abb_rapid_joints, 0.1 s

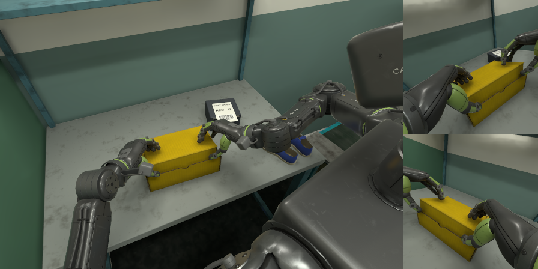R joints 67 34 -87 136 8 -83 108, 420 5 116, 33 44 -83, 94 -5 35, 48, tips 15 13 124, 21 74 125, 4 78 126, -13 93 122, -27 71 109. L joints 24 51 -20 115 80 -53 8, 466 156 113, 5 -53 -84, -82 46 -34, 64, tips 15 -7 125, 21 -87 125, 4 -85 126, -12 -88 122, -28 -88 110. Torso joints 359. Base. Camera 36 305 657, 57 -42 -71, -59 -81 1
T_ROB_R: MoveAbsJ [66.9,34.2,-87.1,136.1,7.8,-83.1,107.8], vmax, fine, tool0;
T_ROB_R: g_MoveTo 47.8;
T_ROB_R: Set_thumb [14.7,13.1,124.3];
T_ROB_R: Set_index [21.1,73.9,125.2];
T_ROB_R: Set_middle [4.3,78.0,125.9];
T_ROB_R: Set_ring [-12.7,93.2,121.6];
T_ROB_R: Set_little [-27.4,71.4,109.1];
T_ROB_L: MoveAbsJ [24.3,50.8,-20.4,115.5,79.6,-52.8,7.7], vmax, fine, tool0;
T_ROB_L: g_MoveTo 63.8;
T_ROB_L: Set_thumb [15.1,-7.1,124.6];
T_ROB_L: Set_index [21.1,-86.7,125.5];
T_ROB_L: Set_middle [4.0,-85.2,125.8];
T_ROB_L: Set_ring [-12.3,-88.1,121.6];
T_ROB_L: Set_little [-27.5,-88.0,109.5];
Set_torso [359.2];
Set_base [0.0,0.0,0.0];

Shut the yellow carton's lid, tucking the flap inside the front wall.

T_ROB_R: MoveAbsJ [67.6,32.4,-84.7,135.0,15.8,-85.9,107.6], vmax, fine, tool0;
T_ROB_R: g_MoveTo 71.7;
T_ROB_R: Set_thumb [14.7,3.4,124.3];
T_ROB_R: Set_index [21.1,88.8,125.2];
T_ROB_R: Set_middle [4.3,94.1,124.8];
T_ROB_R: Set_ring [-12.6,102.3,121.6];
T_ROB_R: Set_little [-27.3,88.3,109.1];
T_ROB_L: MoveAbsJ [27.7,51.3,-22.9,116.3,76.5,-57.9,14.2], vmax, fine, tool0;
T_ROB_L: g_MoveTo 71.4;
T_ROB_L: Set_thumb [15.0,-3.7,124.0];
T_ROB_L: Set_index [21.1,-89.1,125.3];
T_ROB_L: Set_middle [4.1,-90.6,125.3];
T_ROB_L: Set_ring [-12.3,-89.6,121.6];
T_ROB_L: Set_little [-27.3,-91.7,108.6];
Set_base [0.0,-0.2,0.0];
